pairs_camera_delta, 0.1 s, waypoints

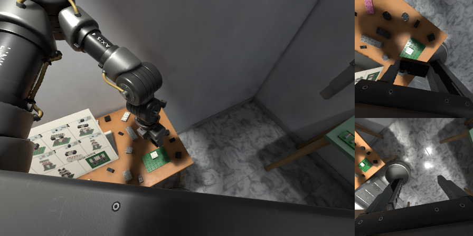R 381 -58 298, 0 55 84, 100 -6 4, 110. L -93 82 563, 0 55 83, 74 56 -37, 62. Camera 738, 0 -55 -83

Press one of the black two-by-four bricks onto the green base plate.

R: position x=+0 y=+0 z=+0 | L: position x=+11 y=+69 z=+110 rotation rx=+0.0 ry=+8.6 rz=+12.8 grip=-10
